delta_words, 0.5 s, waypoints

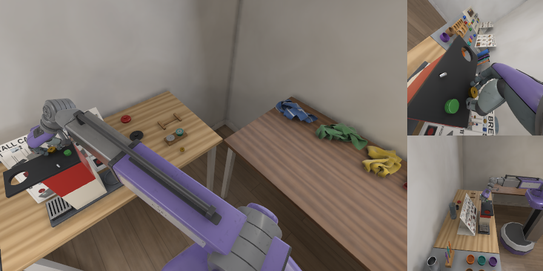R -569 587 445, -18 95 26, -90 -6 -42, 29, tips 15 26 122, 24 69 123, 6 70 123, -9 31 78, -18 32 70. Base. Camera 894, 0 75 66, 100 0 0

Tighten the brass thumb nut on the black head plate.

R left 1 down 1 away 3 ccw 58 tipleft 2 open 1t500500500i500500500r500500499l500500500 B500500500
